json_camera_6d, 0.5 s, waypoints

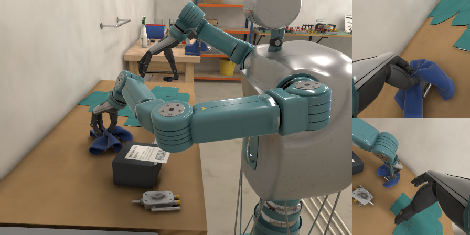R -59 -151 989, -2 92 40, -100 -3 1, 96, tips 15 -12 123, 21 106 124, 4 106 125. L -240 53 974, -5 91 40, 93 18 -31, 5, tips 20 -40 122, 22 -61 126, 4 -59 124. Base. Camera 1331, 2 -92 -40
{"right": {"position": [-0.059, -0.151, 0.989], "rotation": [-0.019, 0.397, -0.918, -1.000, -0.029, 0.008], "gripper": 0.096, "thumb": [0.015, -0.012, 0.123], "index": [0.021, 0.106, 0.124], "middle": [0.004, 0.106, 0.125]}, "left": {"position": [-0.240, 0.053, 0.974], "rotation": [0.360, -0.361, 0.860, 0.932, 0.184, -0.312], "gripper": 0.005, "thumb": [0.020, -0.040, 0.122], "index": [0.022, -0.061, 0.126], "middle": [0.004, -0.059, 0.124]}, "base": [0.000, 0.000, 0.000]}

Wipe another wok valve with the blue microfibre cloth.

{"right": {"position": [-0.059, -0.150, 0.989], "rotation": [-0.019, 0.397, -0.918, -1.000, -0.029, 0.008], "gripper": 0.096, "thumb": [0.015, -0.012, 0.123], "index": [0.021, 0.106, 0.124], "middle": [0.004, 0.106, 0.125]}, "left": {"position": [-0.238, 0.063, 0.954], "rotation": [0.359, -0.360, 0.861, 0.932, 0.181, -0.313], "gripper": 0.000, "thumb": [0.019, -0.065, 0.110], "index": [0.020, -0.039, 0.116], "middle": [0.004, -0.051, 0.120]}, "base": [0.000, 0.000, 0.000]}
